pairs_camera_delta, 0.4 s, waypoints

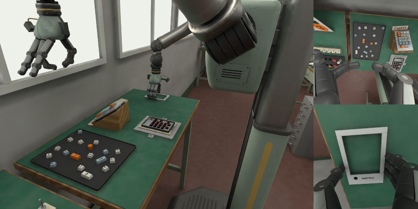R -9 -66 1262, -3 92 40, -39 36 -85, 95, tips 0 -60 144, 23 53 146, 0 53 146, -23 52 146. L -298 -112 581, -3 91 41, 38 -37 85, 25, tips 0 22 129, 23 -101 131, 0 -20 130, -23 -103 129. Base. Camera 479, 3 -91 -41

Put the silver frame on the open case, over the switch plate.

R: position x=+1 y=-9 z=-11 rotation rx=-0.1 ry=+0.1 rz=-0.1 grip=-15 thumb thumb_x=+0 thumb_y=+8 thumb_z=+1 index index_x=+0 index_y=-4 index_z=+0 middle middle_x=+0 middle_y=-3 middle_z=+0 ring ring_x=+0 ring_y=-4 ring_z=+0 | L: position x=+0 y=+0 z=+0 grip=-1 thumb thumb_x=+0 thumb_y=+0 thumb_z=-1 index index_x=+0 index_y=-2 index_z=-2 middle middle_x=+0 middle_y=+0 middle_z=+0 ring ring_x=+0 ring_y=+0 ring_z=+0 | base forward=+0 left=+0 turn_left=+0.0
